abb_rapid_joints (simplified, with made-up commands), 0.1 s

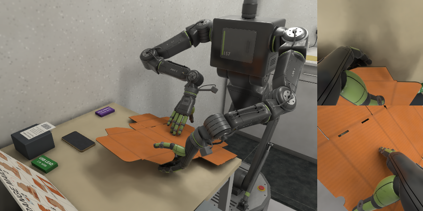R joints 63 35 -97 124 24 -81 84, 382 -65 811, -3 -4 -100, 98 21 -4, 96, tips 18 -9 124, 22 141 101, 4 152 104, -16 136 107, -39 125 83. L joints 57 14 -42 47 74 -61 128, 692 53 879, 47 -87 -16, 7 -14 99, 73, tips 15 -3 124, 21 -91 125, 4 -91 125, -12 -91 122, -28 -93 108. Torso joints 416. Base. Camera 1176 509 1402, -65 -61 -44, -68 73 -2
T_ROB_R: MoveAbsJ [63.0,35.1,-96.9,124.2,24.2,-81.2,83.5], v10, fine, tool0;
T_ROB_R: g_MoveTo 96.0;
T_ROB_R: Set_thumb [18.3,-8.7,123.7];
T_ROB_R: Set_index [22.1,140.6,100.6];
T_ROB_R: Set_middle [3.8,151.5,103.7];
T_ROB_R: Set_ring [-16.1,135.6,106.6];
T_ROB_R: Set_little [-38.8,125.1,83.0];
T_ROB_L: MoveAbsJ [57.3,13.7,-42.2,47.1,74.0,-61.1,128.4], v10, fine, tool0;
T_ROB_L: g_MoveTo 73.1;
T_ROB_L: Set_thumb [15.3,-2.6,124.3];
T_ROB_L: Set_index [21.0,-90.7,125.2];
T_ROB_L: Set_middle [3.9,-90.8,124.9];
T_ROB_L: Set_ring [-12.5,-91.4,121.6];
T_ROB_L: Set_little [-27.5,-93.2,107.8];
Set_torso [415.8];
Set_base [0.0,0.0,0.0];

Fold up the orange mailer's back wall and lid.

T_ROB_R: MoveAbsJ [65.8,35.1,-94.0,122.3,37.8,-80.8,79.4], v150, fine, tool0;
T_ROB_R: Set_thumb [13.9,-7.8,122.9];
T_ROB_R: Set_index [22.6,140.5,101.0];
T_ROB_R: Set_middle [5.8,147.5,108.7];
T_ROB_R: Set_ring [-16.0,135.3,106.9];
T_ROB_R: Set_little [-38.8,125.4,82.5];
T_ROB_L: MoveAbsJ [57.3,13.7,-42.2,47.2,74.0,-61.2,128.5], v10, fine, tool0;
T_ROB_L: g_MoveTo 73.0;
T_ROB_L: Set_thumb [15.3,-2.5,124.3];
T_ROB_L: Set_index [21.0,-90.3,125.0];
T_ROB_L: Set_middle [4.0,-91.0,125.3];
T_ROB_L: Set_ring [-12.5,-91.9,121.6];
T_ROB_L: Set_little [-27.3,-93.4,108.0];
Set_base [0.1,0.0,0.0];
